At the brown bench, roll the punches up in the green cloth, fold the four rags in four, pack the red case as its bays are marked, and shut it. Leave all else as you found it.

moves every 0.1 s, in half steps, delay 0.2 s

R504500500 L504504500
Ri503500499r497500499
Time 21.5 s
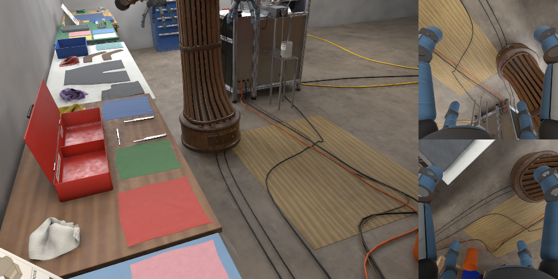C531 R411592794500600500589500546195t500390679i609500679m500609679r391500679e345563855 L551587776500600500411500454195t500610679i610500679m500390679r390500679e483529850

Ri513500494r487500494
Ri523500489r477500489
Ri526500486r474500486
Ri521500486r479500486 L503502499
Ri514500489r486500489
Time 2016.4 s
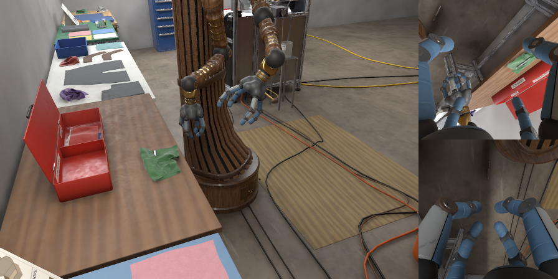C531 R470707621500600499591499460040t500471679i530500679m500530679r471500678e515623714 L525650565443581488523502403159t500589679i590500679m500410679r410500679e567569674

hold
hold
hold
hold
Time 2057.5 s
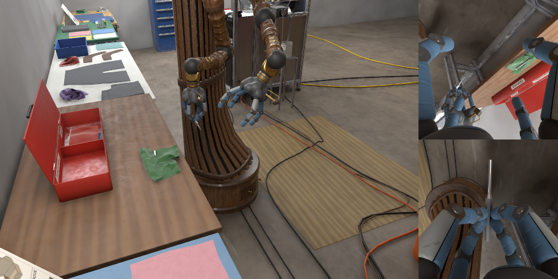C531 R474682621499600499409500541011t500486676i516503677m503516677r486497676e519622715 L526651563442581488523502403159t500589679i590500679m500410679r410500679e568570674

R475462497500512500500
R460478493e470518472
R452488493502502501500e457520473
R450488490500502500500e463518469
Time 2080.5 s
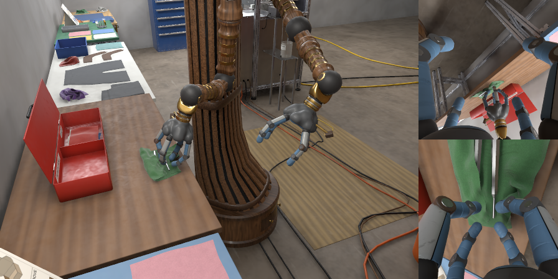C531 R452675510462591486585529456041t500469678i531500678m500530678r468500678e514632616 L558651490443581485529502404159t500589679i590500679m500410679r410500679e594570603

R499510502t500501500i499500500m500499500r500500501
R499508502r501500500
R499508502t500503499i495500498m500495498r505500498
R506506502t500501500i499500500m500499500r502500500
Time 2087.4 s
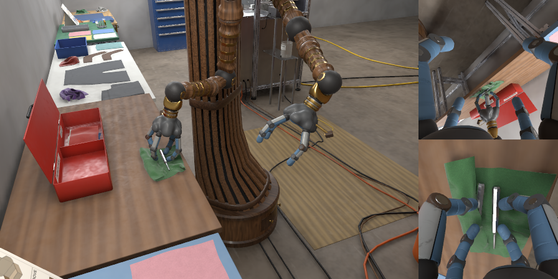C531 R442679528471595489587522457060t500461679i539500678m500540679r461500679e515630624 L558651490443581485529502404159t500589679i590500679m500410679r410500679e594570603

R488498498
R491496501
R497490503
R501482503e506504489
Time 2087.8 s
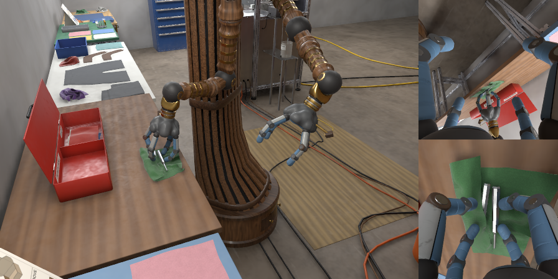C531 R439679527471595489588522457060t500460679i539500679m500540679r461500679e515631621 L558651490443581485529502404159t500589679i590500679m500410679r410500679e594570603

R503480503
R499480504
R490482503
R480482501
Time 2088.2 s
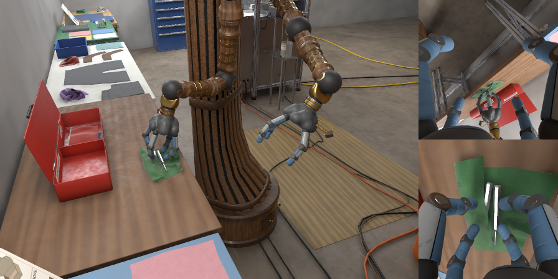C531 R439676527471595489588522457060t500460679i539500679m500540679r461500679e515631620 L558651490443581485529502404159t500589679i590500679m500410679r410500679e594571603

R478482500
R475486499
R465492496
R458496493
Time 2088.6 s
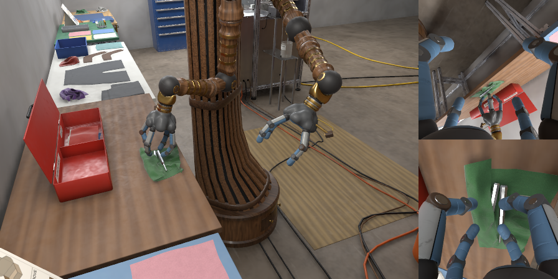C531 R436672527471595489588522457060t500460679i539500679m500540679r461500679e515632617 L558651490443581485529502404159t500589679i590500679m500410679r410500679e594571603

R454498491
R453498493
R455498494
R462498494
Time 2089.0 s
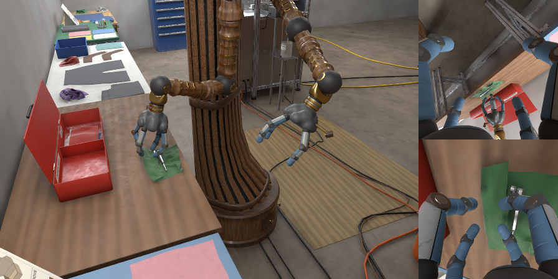C531 R428671525471595489588521457060t500460679i539500679m500540679r461500679e514633608 L558651490443581485529502404159t500589679i590500679m500410679r410500679e594571603

R479498499
hold
hold
hold
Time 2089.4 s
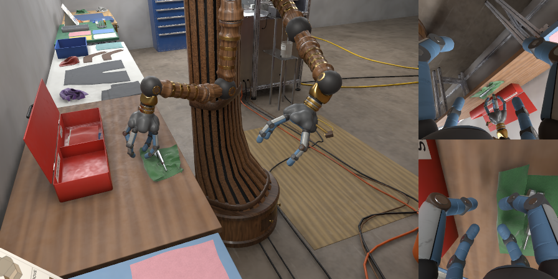C531 R420671523471595489588521457060t500460679i539500679m500540679r461500679e513634599 L558651490443581485529502404159t500589679i590500679m500410679r410500679e594571603

R496506500t500501499i499500499m500498499r502500499
R491512501t500505499i494500499m500493498r507500498
R489514500t500501500i499500500m500498500r501500500
R490512503t500503499i495500498m500495498r505500498
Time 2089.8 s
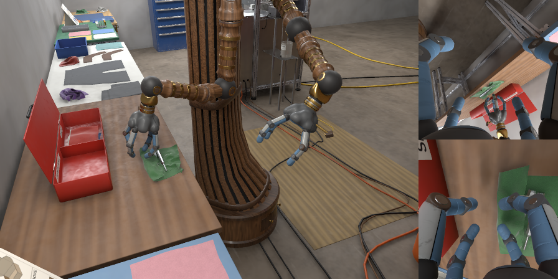C531 R420671524471595489587522457060t500460679i539500679m500540679r461500679e513634600 L558651490443581485529502404159t500589679i590500679m500410679r410500679e594571603

R494510504t500500501i501500501m500502501r498500501
R499508504
R499506502t500499501
R501506503
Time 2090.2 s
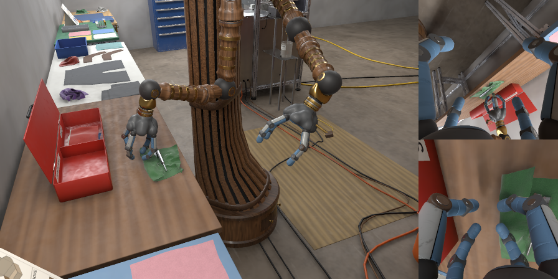C531 R418675523471595489588522457052t500464678i535500677m500535677r465500677e513634599 L558651490443581485529502404159t500589679i590500679m500410679r410500679e594571603

R505504504
R507500505
R509500505
R511500506i502501501
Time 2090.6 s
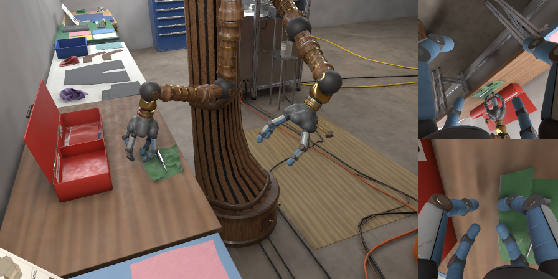C531 R419676523471595489587522457054t500463679i536499678m500537679r463500679e513634600 L558651490443581485529502404159t500589679i590500679m500410679r410500679e594571603

R511500506
R509500505
R509500505
R509500505i503501501m501502501
